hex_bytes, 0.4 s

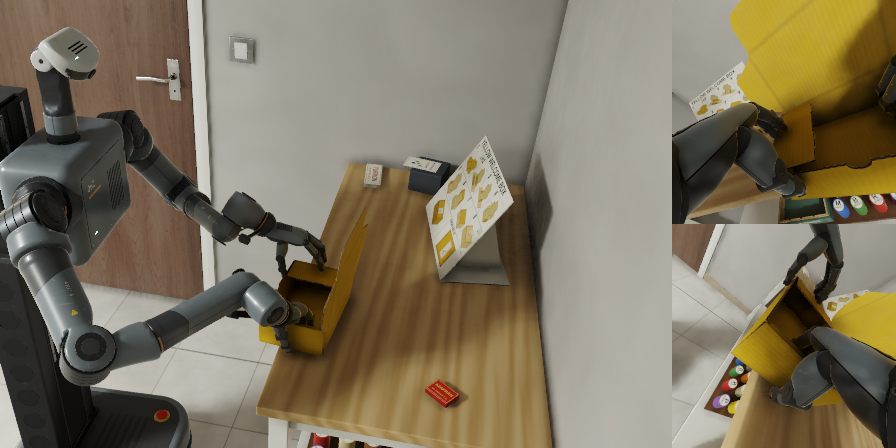R -41 1069 1196, 19 98 1, 33 -7 94, 32, tips 16 22 124, 26 71 125, 6 71 125, -15 72 121. L -28 1010 1402, 29 95 -8, -96 29 -5, 80, tips 17 1 124, 28 -95 125, 6 -95 125, -17 -95 121. Base. Camera 1870, 3 53 85, 100 -6 0

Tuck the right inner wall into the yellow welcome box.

7F67F27F07BA7EF80BB8D80E8358007FF8198038008008008017E480180080080080080080053F800800800800800800800800800800800800800800800
